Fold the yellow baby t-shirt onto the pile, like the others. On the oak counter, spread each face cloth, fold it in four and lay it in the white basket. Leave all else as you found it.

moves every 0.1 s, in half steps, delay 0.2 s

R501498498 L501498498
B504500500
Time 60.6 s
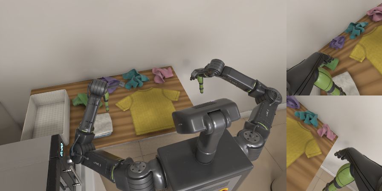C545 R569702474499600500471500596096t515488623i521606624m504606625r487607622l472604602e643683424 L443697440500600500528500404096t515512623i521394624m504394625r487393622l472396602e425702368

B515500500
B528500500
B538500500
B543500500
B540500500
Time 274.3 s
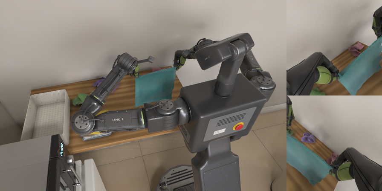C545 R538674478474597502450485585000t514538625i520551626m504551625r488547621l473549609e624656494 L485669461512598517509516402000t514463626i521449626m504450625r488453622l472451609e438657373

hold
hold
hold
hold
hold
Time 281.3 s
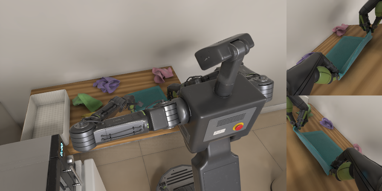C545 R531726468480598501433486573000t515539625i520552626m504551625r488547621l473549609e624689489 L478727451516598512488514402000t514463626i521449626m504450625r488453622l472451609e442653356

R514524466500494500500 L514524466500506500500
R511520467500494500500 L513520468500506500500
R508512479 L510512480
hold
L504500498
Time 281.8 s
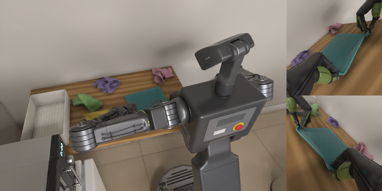C545 R534734459480598500430486570000t515539625i520552626m504550625r488547621l473549609e625694486 L480734441516598511483514403000t514463626i521449626m504450625r488453622l472451609e443651353

hold
R503498499
Rt503523491 L501498498t503472490i499512495m500505498
R504498498t502512495i500496498m500503499r499508502l498506501 L500496496t502484495i500502499m500497500r499492501l498493501
R507496497t501491500i501514501m499515501r499521502l497522502 L500496496t501506499i500485501m500485501r499481502l497482502
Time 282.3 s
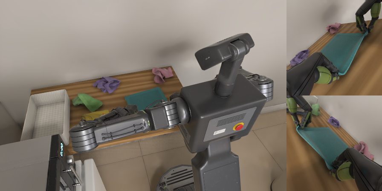C545 R534734458480598500429486569000t515539625i520552626m504550625r488547621l473549609e625695486 L481735441517598511483514403000t514463626i521449626m504451625r488453622l472451609e443651353

R508494495t500476500i500526500m500526501r499531501l499529500 L500494496t501521498i500472500m501475500r499471501l500470500
R508494495t500472500m500522500r500521499 L501494494t501527499i500474499r500475499l501478499
R507494497t500482499i500516498m500514499r501509498 L501494494t500519499i500483498m500486499r501485498
R507494497t500494499i500507499m500507499r501505499l502507499 L501494494t500507499i500494499m500492500l501493499
R505492496t500499500i500503500 L501492494
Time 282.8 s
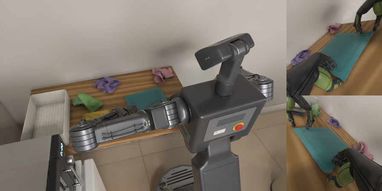C545 R535733458480598500429486569039t515519625i521574626m504574626r486575623l471576610e625695486 L480734440516598511483514403038t515480625i521425626m504428626r487425623l471424610e444649352

R505492496 L500492496r500499500
R507494497 L500492496
R507490497 L500490496
R504474500500502500500 L503474499500498500500e507490488
R501458503500506500500 L503458502500494500500e512484484
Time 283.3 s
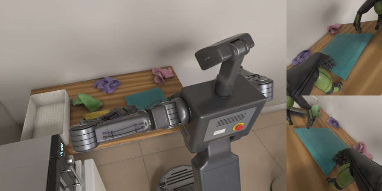C545 R536732457480598500429486569053t515513624i521581626m504581625r487580622l473583609e625694486 L480733438516598511483514403052t515487624i521419625m504420626r488419622l472417609e445647351

R497458505500508500500 L503458507500494500500
R495466509500508500500 L503468511500494500500
R493478515500506500500e487484506 L501478517500492500500
R491486518500506500500e490486505 L501486522500492500500
R485490524500508500500e488490504 L502488527502492501500
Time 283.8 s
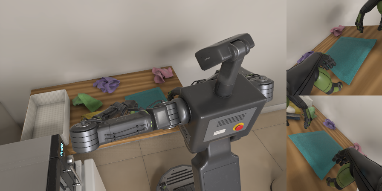C545 R536723458480598501433486573053t515513624i521580626m504581625r487580622l473583609e622691488 L479724440516598512487514402052t515487624i521419625m504420626r488419622l472417609e447643348

R483492527500508500500 L501490533502492501500
R482492533502508501500 L499492539500492500500
R479494539502508501500 L498494546499492502500
R476496544500508500500 L500494549500492500500
R475496541500508500500 L500494549502492501500
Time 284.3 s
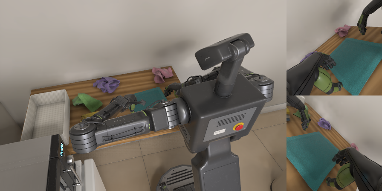C545 R530721467481598502439486578053t515513624i521580626m504581625r487580622l473583609e619688489 L479722450515598513495514401052t515487624i521419625m504420626r488419622l472417609e444650352

R484496526 L500496531
hold
L504498498500500500500
hold
hold
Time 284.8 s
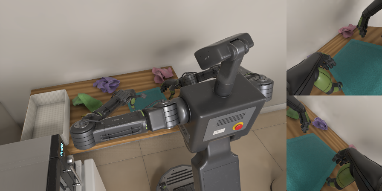C545 R526720474481598503442486580053t515513624i521580626m504581625r487580622l473583609e617687489 L478721458514598514499514401052t515487624i521419625m504420626r488419622l472417609e440658360

L503498499
hold
hold
R503500499 L503496499
hold
L503498499
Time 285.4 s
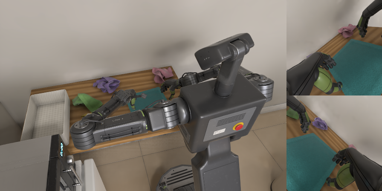C545 R526721474481598503442486580053t515513624i521580626m504581625r487580622l473583609e617687489 L478721458514598514499514401052t515487624i521419625m504420626r488419622l472417609e440658360

hold
hold
R495504511497510501500t500504500i500499500r500498500l500497500e488498500 L496504510498488499500t500497500i500501500m500501499r500502500l501503500
R487512520494520499500t501510499i500495499m500498500 L491512518494478499500t500490500i500505500m500503500
R485516524492522498500t500504500i500498500m500499500 L488516519492474498500t500496500i500502500m500501500r500502500l500502500
R487516520492522498500t500510499i500495499m500496500 L491516515492474498500t500490499i500506500m500504500
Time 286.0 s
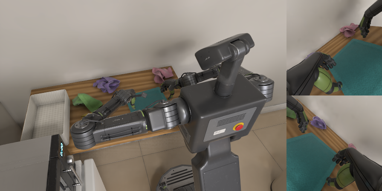C545 R525722476481598502447488584050t515515624i521580626m504581625r487579622l473581609e617687489 L478722460514598513505512401050t515485624i521420625m504421625r488420622l472419609e440659361

R492518516492522498500t499496500i500501500m500498500 L495518511492474498500t500503500i500499500m500501500
R495520511494522499500i500501500 L499518506494474499500i500499500
R498520503496516500500 L501520503496480500500m500499500
R500522500498510499500 L502522501496488500500m500499500
R503526499498504499500 L503526499
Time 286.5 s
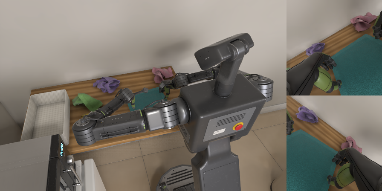C545 R522728480484599498465496593045t515517624i521577625m504577625r487578622l473580609e610691487 L475728463514599509529505405044t515482624i521423625m504423625r488421622l472420609e438665369

R503526499 L503526499t500501500
R503514499 L503516499
hold
R504498498
hold
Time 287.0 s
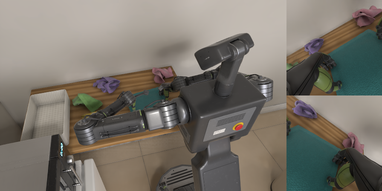C545 R522733481484599498467497594047t515516624i521578625m504577625r487578622l473580609e610694485 L475734464514599508533503406046t515484624i521422625m504422625r488421622l472420609e438669372

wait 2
R501502498e499496502 L501502498
R501508498e499498502 L501506498
R503508499 L503510499
R503506499 L504508498
L504504498
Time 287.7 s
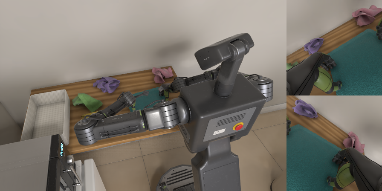C545 R522734481484599498467497594047t515516624i521578625m504577625r487578622l473580609e610694486 L475735464514599508533503406046t515484624i521422625m504422625r488421622l472420609e438669372

hold
Rt501500501
hold
R503502499m500501501
Lt500501501
R504504498
hold
Lm499500500
Rm499501500
Rt500499500 Lt501502500
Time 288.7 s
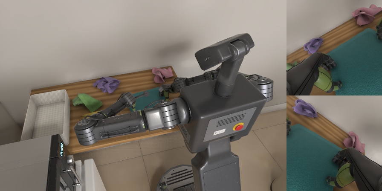C545 R522735481484599498467497594046t515516625i521578625m504578625r487578622l473580609e610695485 L475736464514599508532503405046t515483625i521422625m504422625r488421622l472420609e438670372

Rt500505500i500495500m500495500r500494500l500496500 Lt501495500i500505500m500505500r500505500l500504500
hold
Ri500495500r500494500l500496500 Li500505500m501505500r500505500l500504500
Rt500505500i500495500m500495500r500494500l500496500 Lt500495499i500505500m500505500r500505500l500504500
Rt500505499i500495500m500495500r500494500l500496500 Lt500494499i500505500m500505500r500505500l500505500
Rt500506499i500495500m500495500r500494500l500496500 Lt500495500i500505500m500505500r500505500l500505500
Rt500505500i500495500m500496500r500494500l500496500 Lt500496500i500505500m500505500r500505500l500505500
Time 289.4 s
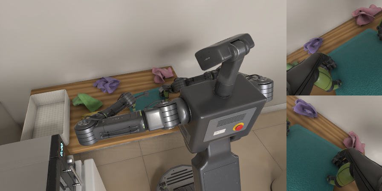C545 R522735480484599498467497594037t515520625i521571625m504573625r487571622l473575609e610695485 L475736463514599508532503405036t515480625i521429625m504428625r488428622l472425609e438670372

Ri500495500m500496500r500494500l500495500 Lt500496500i500505500m500505500r500505500l500505500
Rt499504500i500495500m500496500r500494499l500495500 Lt500495500i500505500m500505500r500505500l501506500
Rt499505500i500495500m500496501r500494499l500495500 L501502498i500505500m500505500r500505500l501506500
Rt499506500i500495500m500496501r500494500l500495500 Lt500495500i500505500m500505500r500505500l500506500
Rt500506500i500495500m500496501r500495500l500494500 Lt499495500i500505500m500505500r500505500l500506500
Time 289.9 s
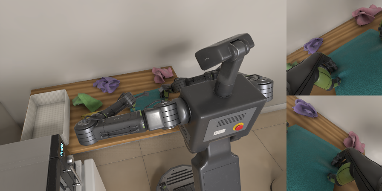C545 R522735480484599498467497594024t516525625i521563625m504566625r487561622l472568609e610695485 L475736464514599508532504405022t515474624i521437625m504435625r488436622l472433609e438670372

Rt500506500i500494500m500495500r500495500l500494500 Lt499495500i500506500m500505500r500505500l500506500
Rt500506500i500494500m500495500r500494500l500494500 Lt499494500i500506500m500505500r500505500l500506500
Rt500506500i500494500m500495500r500495500l500494500 Lt500493499i500507499m500505500r500505500l500506500
Rt499507499i500494499m500495500r500494500l500494500 Lt500497499i500509499m500505500r500506500l500506500
Rt499508499i500493499m500499500l500494500 Li500508498m500506499r500506500l500506500
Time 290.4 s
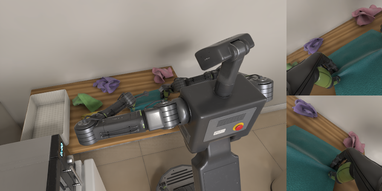C545 R522735481484599498467497594012t516532625i521556626m504560625r487554622l472560609e610695485 L475736464514599509532504405013t515470625i521442626m504442625r488443622l472442610e438670372

Rt500508498i500496499m500498499r500499500 Li500507498m500506499r500506500
Rt501516495i499492497m500496498 Lm500505500
Rt501524491i499488495m500493497l501498500 Lm500505500
Rt501525491i499487495 Lt499496500i499501500m500501500
Rr500499500 Lt500488497i499504498m501502498
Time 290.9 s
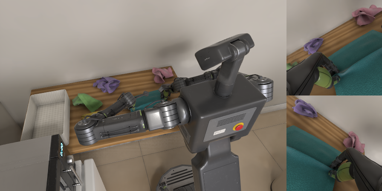C545 R522735481484599498467497594006t516535625i521552626m504559625r487548622l472551610e610695485 L475736464514599509532504405005t516469625i522450625m504448626r488452622l472451610e438670372

Lt501480494i498509496m501504497
Rm500494498 Lt502476491i498513495m501507497
R503504499 Lt502477492m500507497
hold
Rt501523491
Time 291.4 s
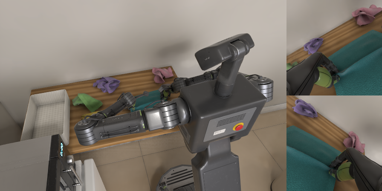C545 R522735480484599498467497594002t516537625i523552626m504556625r487548622l473550610e610695485 L475736464514599509532504405003t515467625i521449626m504449625r488453622l472451610e438670372

Lt503476492m501507497
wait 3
Li500513495
hold
Lt502476491
Lm500508497
hold
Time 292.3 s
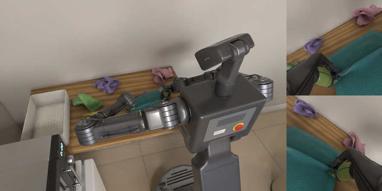C545 R522735481484599498467497594002t516537625i523552626m504556625r487547622l473550610e610695485 L475736464514599509532504405002t516467625i523451625m504449626r488453622l472451610e438670372

Lt501475491
Lm501508496
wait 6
R504488498500502500500 L501488498
R503472499 L501472498
R502462501500502500500 L502460501500502500500
R502460501i497486494 L502458504
R502460501500502500500 L502460504500502500500
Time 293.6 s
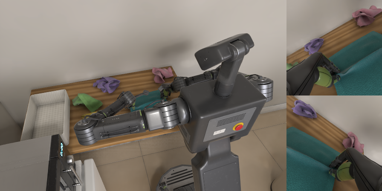C545 R522734481484599498468497595001t516538625i523553626m504554624r487547622l473550610e610694486 L475734464514599508533503405002t516467625i525452625m504449626r488453622l472451610e438669371

R501462503 L501460506
R500462504502502501500e489476507 L500462504500502500500
R501462506 L499464506
R500464507 L499462509502500501500
R499464509 L500462512502500501500
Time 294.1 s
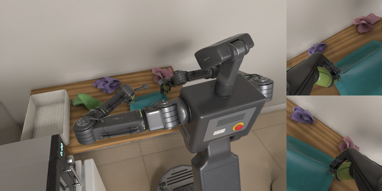C545 R521723482484599498470497595000t516538625i522553626m504554624r487547622l473550610e607689488 L475723465514599508531503405002t517467625i525452625m504449626r488453622l472451610e438666371

R499462513 L498462515
R497462517 L497464517
R496464518502500501500 L497464520502500501500
R496466518 L496468521
R497470520 L494470522
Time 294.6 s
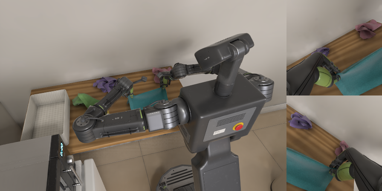C545 R520714485484599499470496595000t516538625i522553626m504554624r487547622l473550610e606684489 L474714468514599509530504405002t517467625i525452625m504449626r488453622l472451610e438666373

R496474521 L494472522502500501500
R495476523503500499500 L495476523e497496520
R494478522 L495480523502500501500e500498523
R494480525503500502500 L493480526
R494482529 L494482529503500499500
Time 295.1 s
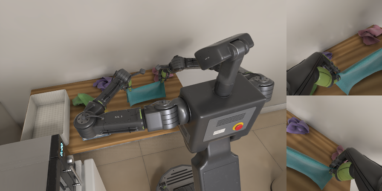C545 R518705491484599500470495595000t516538625i522553626m504554624r487547622l473550610e605679490 L471706476513599510530505405002t517467625i525452625m504449626r488453622l472451610e437666379

R495484532 L493482531504500500500
R493484531502500501500e498484503 L492484533503500502500
R492488533503500502500e498484503 L491488534503500502500
R492490533 L492490533
R496494521 L495492520
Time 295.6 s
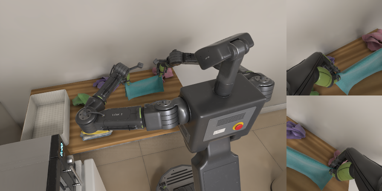C545 R516701499483599502470493595000t516538625i522553626m504554624r487547622l473550610e605676491 L469702484513598512530507405002t517467625i525452625m504449626r488453622l472451610e438668386

R501496506502500501500 L500496504502500501500
hold
hold
hold
R503498499
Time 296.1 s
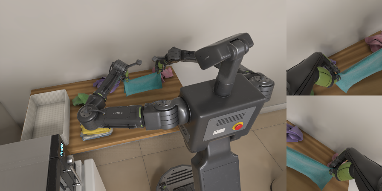C545 R514700504482598503470492595000t516538625i522553626m504554624r487547622l473550610e605674491 L467701489513598513530509405002t517467625i525452625m504449626r488453622l472451610e438669389

hold
hold
hold
hold
hold
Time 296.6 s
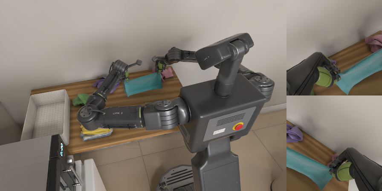C545 R514700504482598503470491595000t516538625i522553626m504554624r487547622l473550610e605674491 L467701489513598513530509405002t517467625i525452625m504449626r488453622l472451610e438669389

hold
hold
hold
hold
hold
